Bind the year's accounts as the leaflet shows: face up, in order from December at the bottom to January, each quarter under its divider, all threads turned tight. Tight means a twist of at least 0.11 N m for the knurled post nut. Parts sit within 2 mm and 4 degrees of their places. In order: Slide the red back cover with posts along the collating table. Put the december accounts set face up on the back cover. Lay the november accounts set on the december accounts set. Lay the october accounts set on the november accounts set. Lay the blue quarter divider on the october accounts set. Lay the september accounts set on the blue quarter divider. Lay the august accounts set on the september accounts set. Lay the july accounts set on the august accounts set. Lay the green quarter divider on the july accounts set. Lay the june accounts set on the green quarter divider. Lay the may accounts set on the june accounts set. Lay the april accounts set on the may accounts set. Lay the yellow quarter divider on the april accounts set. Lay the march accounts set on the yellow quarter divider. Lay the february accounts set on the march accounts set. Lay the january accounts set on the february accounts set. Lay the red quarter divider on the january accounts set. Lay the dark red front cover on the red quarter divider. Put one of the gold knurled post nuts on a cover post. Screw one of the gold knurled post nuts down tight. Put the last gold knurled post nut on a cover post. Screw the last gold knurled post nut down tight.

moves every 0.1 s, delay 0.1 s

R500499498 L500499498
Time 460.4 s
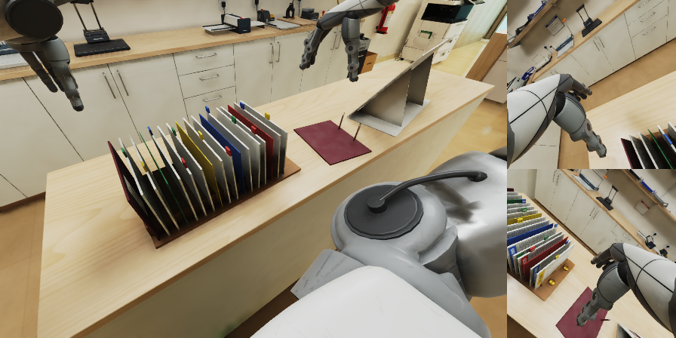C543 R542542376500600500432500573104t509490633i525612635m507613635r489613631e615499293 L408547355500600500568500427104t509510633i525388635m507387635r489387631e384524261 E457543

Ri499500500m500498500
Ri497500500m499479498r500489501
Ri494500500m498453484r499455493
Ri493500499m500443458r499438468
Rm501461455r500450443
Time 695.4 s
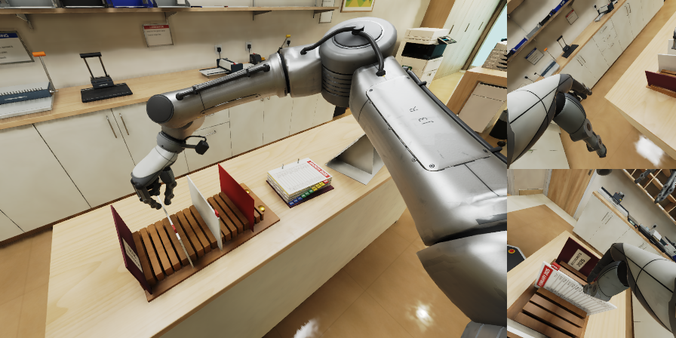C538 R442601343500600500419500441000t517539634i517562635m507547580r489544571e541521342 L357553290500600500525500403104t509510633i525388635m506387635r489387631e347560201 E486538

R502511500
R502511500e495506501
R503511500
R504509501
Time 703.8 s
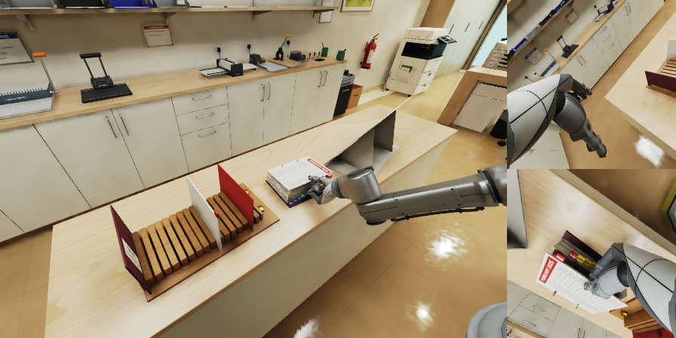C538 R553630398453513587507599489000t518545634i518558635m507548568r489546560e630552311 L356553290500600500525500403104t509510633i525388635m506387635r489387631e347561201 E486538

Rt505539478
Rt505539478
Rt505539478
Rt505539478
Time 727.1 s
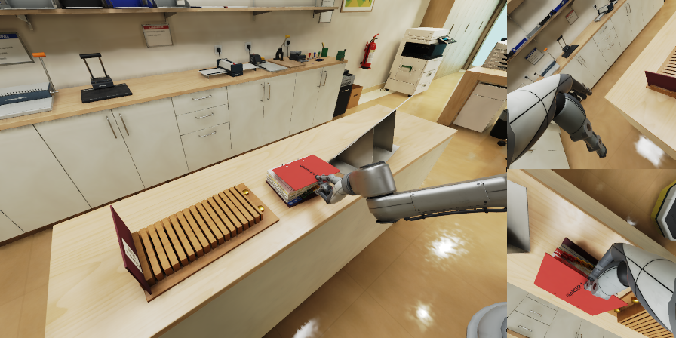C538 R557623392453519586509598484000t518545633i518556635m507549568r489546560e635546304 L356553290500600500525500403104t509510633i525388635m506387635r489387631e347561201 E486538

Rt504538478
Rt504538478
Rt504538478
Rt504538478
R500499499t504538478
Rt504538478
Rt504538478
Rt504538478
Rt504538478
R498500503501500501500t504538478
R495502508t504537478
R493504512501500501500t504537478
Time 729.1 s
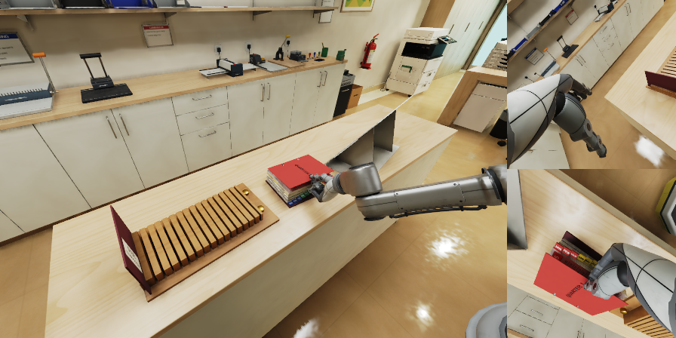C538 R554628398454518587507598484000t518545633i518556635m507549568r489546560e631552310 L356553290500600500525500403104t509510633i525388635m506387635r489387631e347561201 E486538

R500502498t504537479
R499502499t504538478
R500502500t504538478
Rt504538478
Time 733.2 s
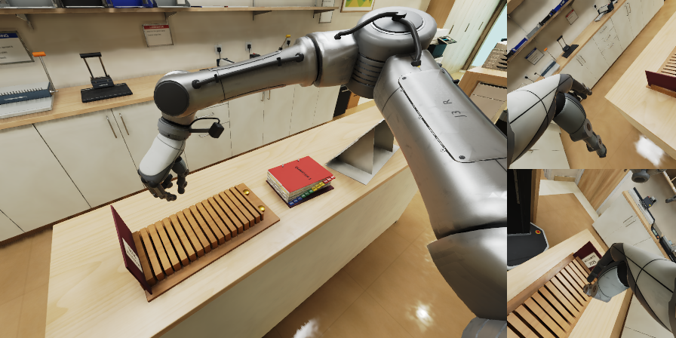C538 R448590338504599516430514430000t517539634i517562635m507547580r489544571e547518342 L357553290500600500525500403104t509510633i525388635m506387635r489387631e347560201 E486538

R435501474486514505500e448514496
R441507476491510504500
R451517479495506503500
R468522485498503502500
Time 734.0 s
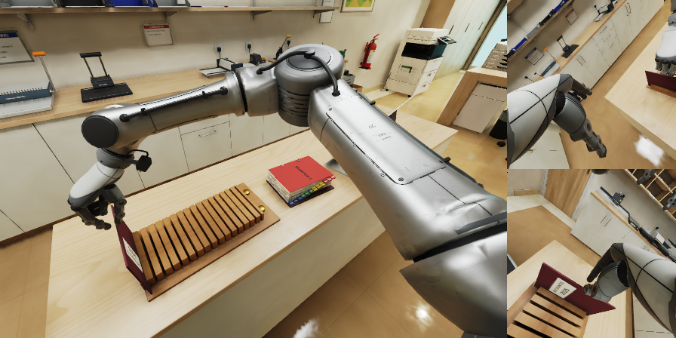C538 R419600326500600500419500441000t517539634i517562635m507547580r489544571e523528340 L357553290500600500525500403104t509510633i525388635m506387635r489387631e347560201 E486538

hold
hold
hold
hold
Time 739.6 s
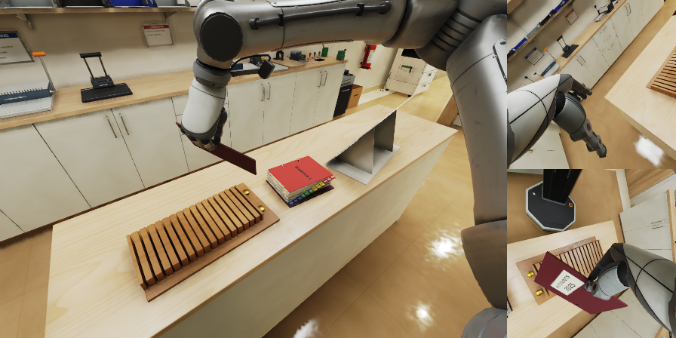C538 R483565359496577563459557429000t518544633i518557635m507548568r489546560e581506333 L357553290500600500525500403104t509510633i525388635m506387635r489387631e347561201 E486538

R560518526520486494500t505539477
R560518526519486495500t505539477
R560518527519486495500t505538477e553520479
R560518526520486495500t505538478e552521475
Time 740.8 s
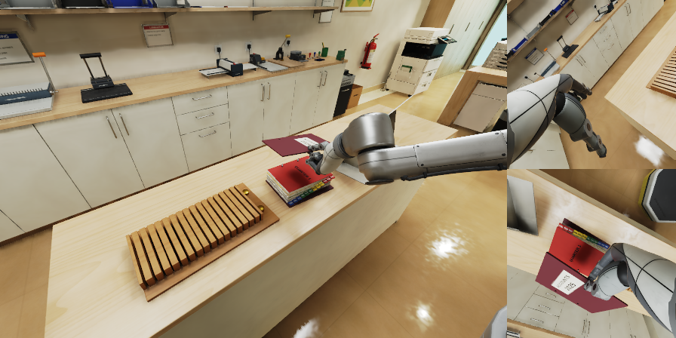C538 R551600392456515589504599485000t518544633i518557635m507548568r489546560e634536303 L356553290500600500525500403104t509510633i525388635m506387635r489387631e346561201 E486538

R521557500506496499500t505538478
R513549497503497500500t505538478
R506535496t505538478
R503521496t505538478
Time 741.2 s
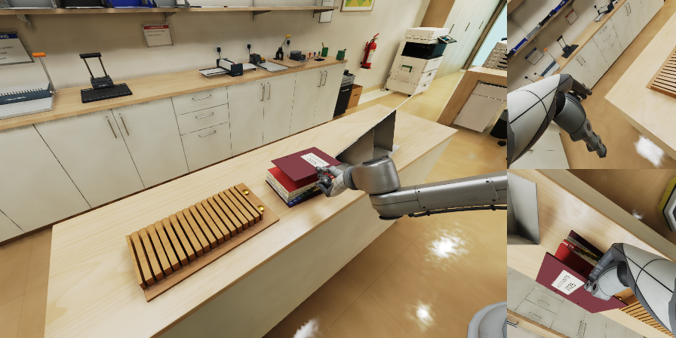C538 R557619392453511587505599491000t518544633i518557635m507548568r489546560e636548302 L356553290500600500525500403104t509510633i525388635m506387635r489387631e346561201 E486538

R501509497t505538478
R501503499t505538478
Rt505538478
R500500499t505538478
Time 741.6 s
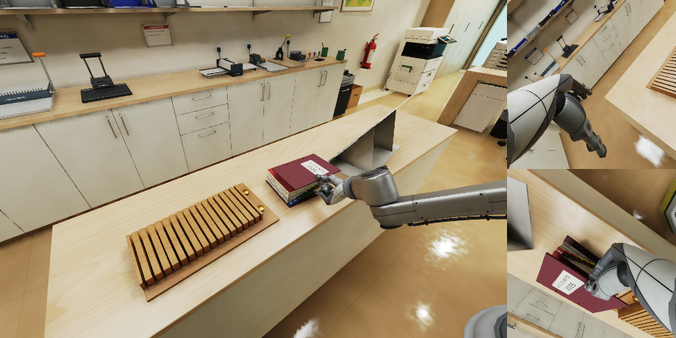C538 R557623392452510587505599491000t518544633i518557635m507548568r489546560e636550303 L356553290500600500525500403104t509510633i525388635m506387635r489387631e347561201 E486538

Rt505538478
Rt505538478
Rt505538478
Rt505538478
R500499499t505538478
Rt505538478
Rt505538478
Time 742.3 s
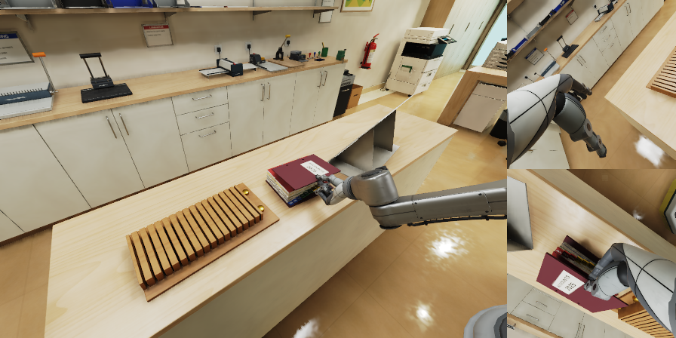C538 R557623392452511587505599491000t518544633i518557635m507548568r489546560e636550303 L356553290500600500525500403104t509510633i525388635m506387635r489387631e347560201 E486538

R500499499t505538478
Rt505538478
Rt505538478
R498500502t505538478
R495501508501500501500t505538478
R493502513t505538478
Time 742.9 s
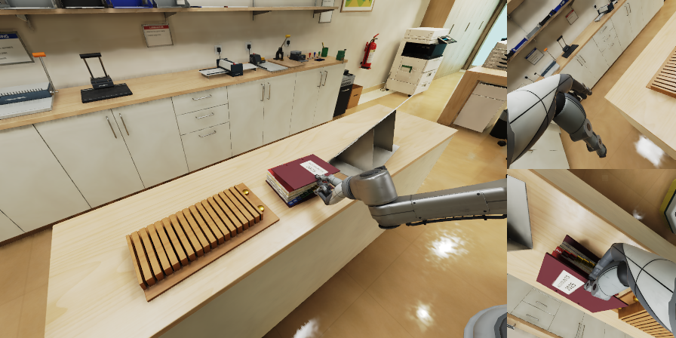C538 R556623393452510587505599491000t518544633i518557635m507548568r489546560e635551304 L356553290500600500525500403104t509510633i525388635m506387635r489387631e347561201 E486538

R493503514501501501500t505538478
R495502511t505538478
R498502505t505538478
R500503501t505538478
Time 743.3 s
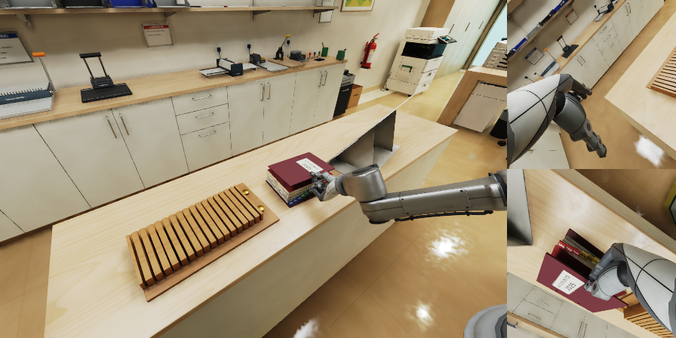C538 R554625398453509588504600492000t518544633i518557635m507548568r489546560e633553307 L356553290500600500525500403104t509510633i525388635m506387635r489387631e347561200 E486538

R500506499500500500500t505538478
R500507499499500500500t505538478
R501506499498500499500t505538478
R502504499t505538478
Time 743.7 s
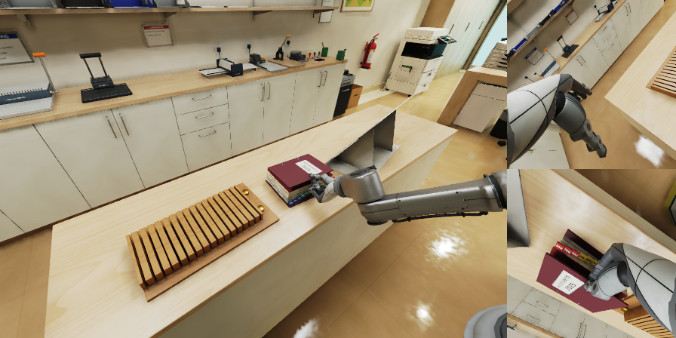C538 R554627398453511588504599490000t518544633i518557635m507548568r489546560e632554309 L356553290500600500525500403104t509510633i525388635m506387635r489387631e347561201 E486538

R501503499t505539478
R500502499t505539478
R499502499t505539477
Rt505539477
R500501500t505539477
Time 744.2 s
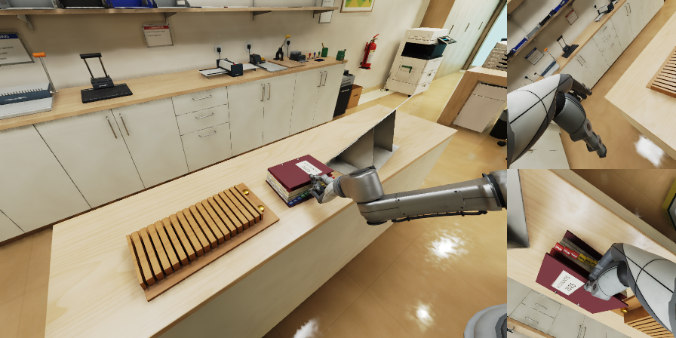C538 R554628398453511588505599490000t517544633i518557635m507548568r489546560e632554309 L356553290500600500525500403104t509510633i525388635m506387635r489387631e347560201 E486538

Rt505539477
R501500500499500500500t505539477
Rt505539477
Rt505539477
Rt505539477
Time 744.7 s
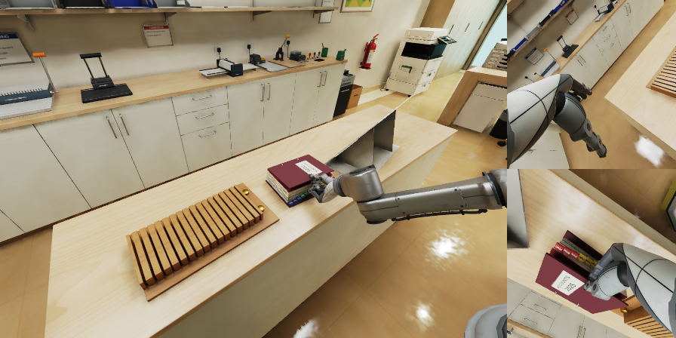C538 R554628398453512587505599489000t518544633i518557635m507548568r489546560e632553309 L356553290500600500525500403104t509510633i525388635m506387635r489387631e347560201 E486538

R500500500t505539477
Rt505539477
R500497501497500498500t502521491i504478490
R499492502490499494500t500499500i500499500
R500490500487499492500i500501500
R502494495489500493500e486468512
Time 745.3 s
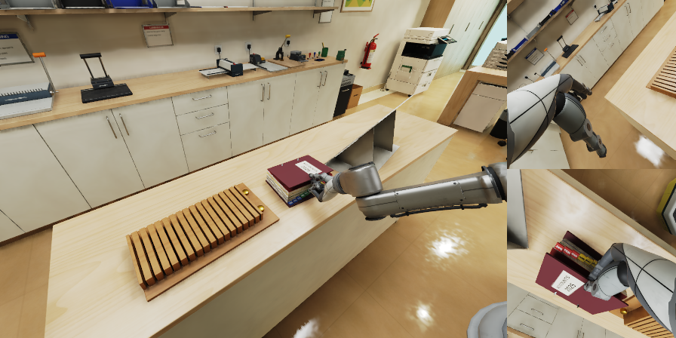C538 R553626398453525585512597478000t517542634i518559636m507548568r489546560e629544312 L356553290500600500525500403104t509510633i525388635m506387635r489387631e346560201 E486538

R504500492491501495500t500500499i500500499
R505502491492500496500i500500499
R506501490494500497500t500499500
R506500489497500498500
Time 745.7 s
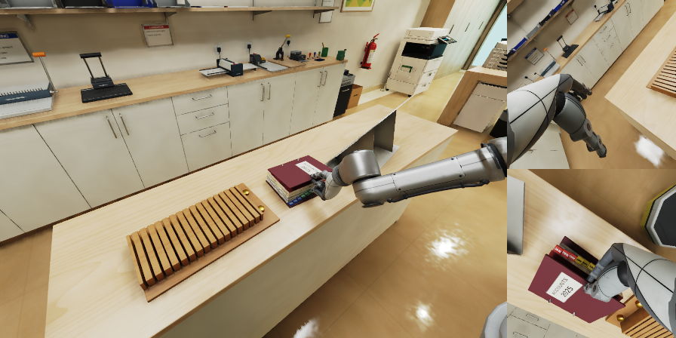C538 R555627396455536582517593469000t517541633i518560635m507548568r489546560e627538314 L356553290500600500525500403104t509510633i525388635m506387635r489387631e347561201 E486538

R507497486t499497501i499501500m500499512r500497511
R510492482t500502499i500497499m500499511r500497510
R512479481497503500500t500499501i500502501m500500506r500499506
R510463482493507501500m500500502r500500503
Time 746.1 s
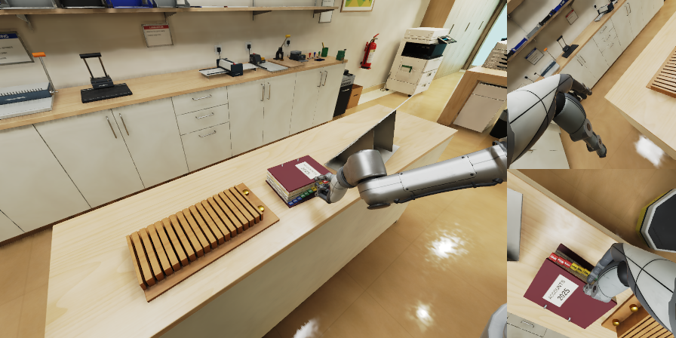C538 R559624389457538582517592466000t517541633i518559635m507547578r489544569e630534308 L356553290500600500525500403104t509510633i525388635m506387635r489387631e347561201 E486538

R505455488487513503500m500500502
R499455494481519505500
R493459499477523505500
R488461501475525505500
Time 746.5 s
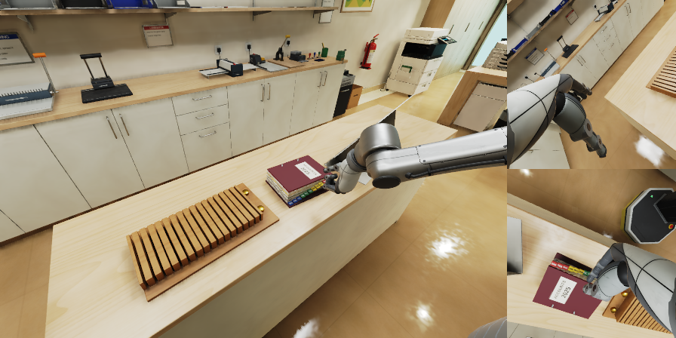C538 R561609386470552580504584447000t517539635i518562636m507547580r489543571e629522306 L356553290500600500525500403104t509510633i525388635m506387635r489387631e347561201 E486538

R484462502474525505500
R481462501474525506500
R479464501474526506500e467481525
R478466501474526506500e465484526
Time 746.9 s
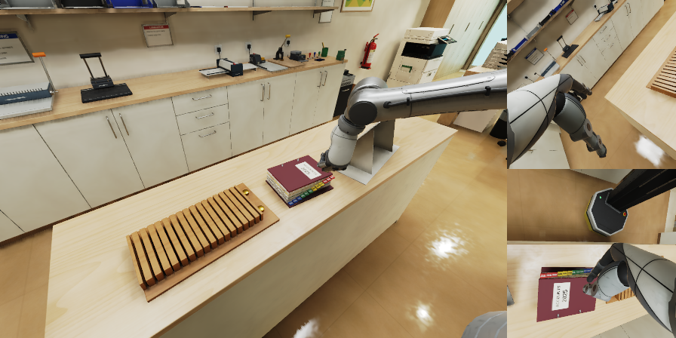C538 R554593385493580560470556423000t517539635i518562636m507547580r489543571e618514313 L356553290500600500525500403104t509510633i525388635m506387635r489387631e347561201 E486538

R476467502474525505500e464488526
R475469502474525506500e465492525
R474470503475525506500
R475471503475525506500
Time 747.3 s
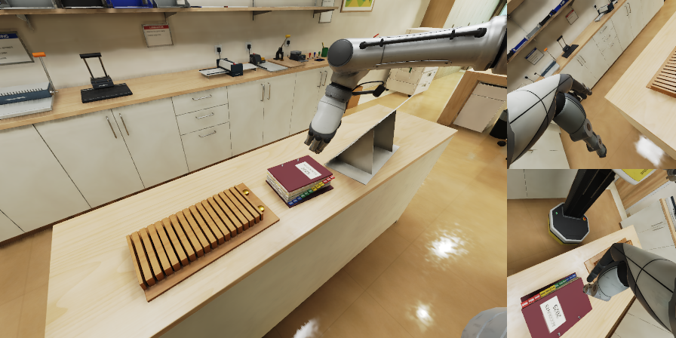C538 R545581384502596529439524424000t517539635i518562636m507547580r489543571e605510322 L356553290500600500525500403104t509510633i525388635m506387635r489387631e347561200 E486538

R476471502477522505500
R476472501482518504500e480508516
R479476500488512503500e487510512
R485483499494507502500e492509509
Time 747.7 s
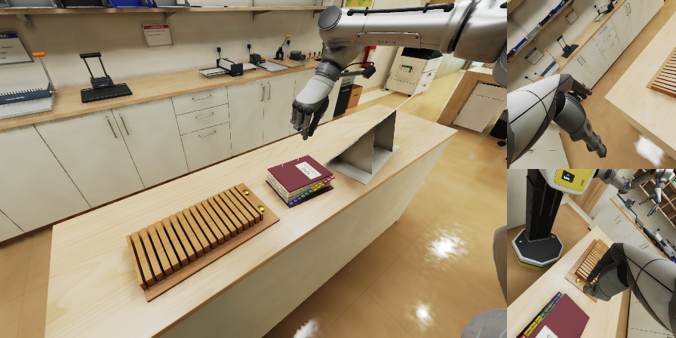C538 R536571384501600504421503438000t517539635i518562636m507547580r489543571e597512328 L356553290500600500525500403104t509510633i525388635m506387635r489387631e347561200 E486538

R491489499498503501500
hold
hold
hold
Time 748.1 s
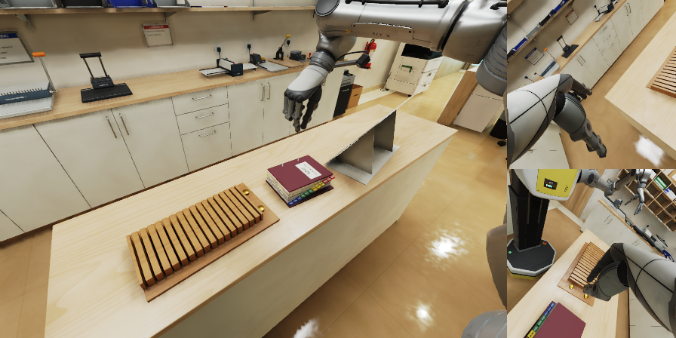C538 R532567384500600500419500441000t517539635i518562636m507547580r489543571e596512329 L356553290500600500525500403104t509510633i525388635m506387635r489387631e347561201 E486538

R501499499
hold
Rt500499500i500502500m500500501
Rt498489502i500515503m499501512
Rt495471503i502533503m498510534
Rt493459499i507540499m499540548
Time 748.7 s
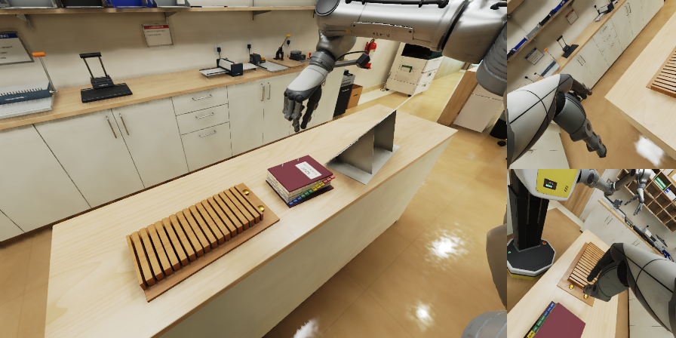C538 R532567384500600500419500441022t514526637i518580639m506548597r489543571e596512329 L356553290500600500525500403104t509510633i525388635m506387635r489387631e347561200 E486538

Rt495464496i508532496m501556539
Rm502548517
Rm501528503
Rm500512499
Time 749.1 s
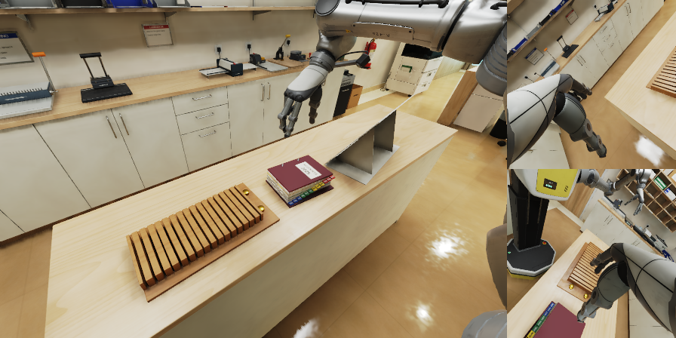C538 R532567384500600500419500441100t509491633i525611635m507605636r489543571e596512329 L356553290500600500525500403104t509510633i525388635m506387635r489387631e347561200 E486538

hold
B501497502
B503489508
B507476517
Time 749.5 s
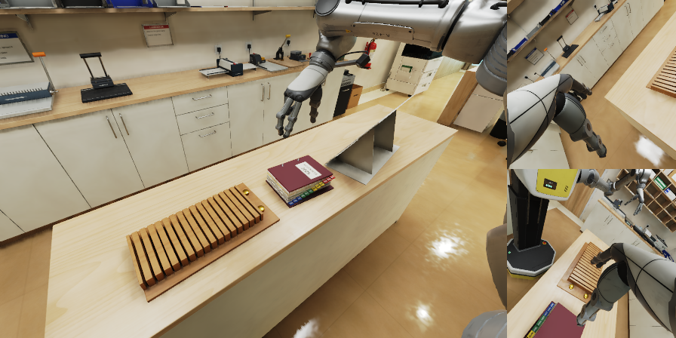C538 R532567384500600500419500441104t509490633i526612635m507613635r489543571e597512330 L356553290500600500525500403104t509510633i525388635m506387635r489387631e348561201 E486538

B511463526
B515453534
B518446539
B519440543
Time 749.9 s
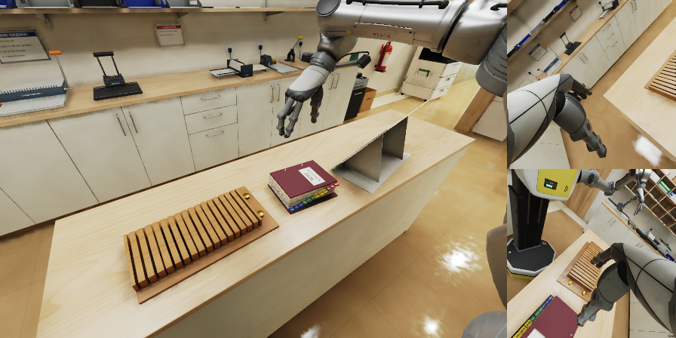C538 R533567384500600500419500441104t509490633i526612635m507613635r489543571e596513330 L357553290500600500525500403104t509510633i525388635m506387635r489387631e347560201 E486538

B520438545
B520439545
B519442542
B516448537
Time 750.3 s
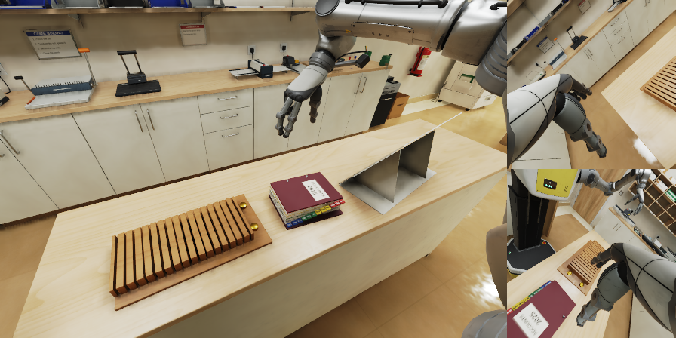C538 R532567384500600500419500441104t509490633i526612635m507613635r489543571e596512329 L356553290500600500525500403104t509510633i525388635m506387635r489387631e347561200 E486538

B513457531
B510469523
R498498497500500500500 B506481514
hold
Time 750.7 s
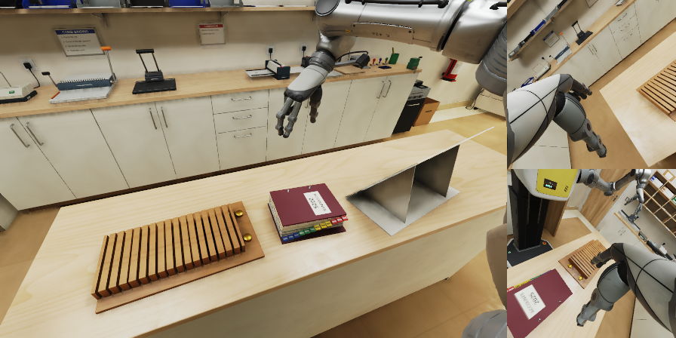C538 R532567384500600500419500441104t509490633i526612635m507613635r489543571e595512329 L356553290500600500525500403104t509510633i525388635m506387635r489387631e346561200 E486538

R497498497
hold
hold
hold
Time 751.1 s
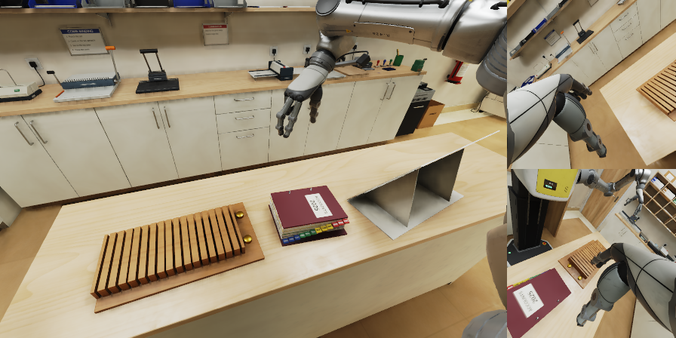C538 R532567384500600500419500441104t509490633i526612635m507613635r489543571e597512329 L356553290500600500525500403104t509510633i525388635m506387635r489387631e347561201 E486538

hold
hold
hold
hold
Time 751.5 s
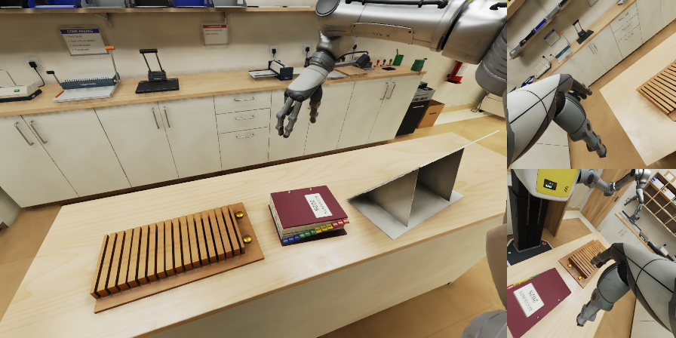C538 R532567384500600500419500441104t509490633i526612635m507613635r489543571e596512329 L356553290500600500525500403104t509510633i525388635m506387635r489387631e347561200 E486538

E501500
E506500
E509500
hold
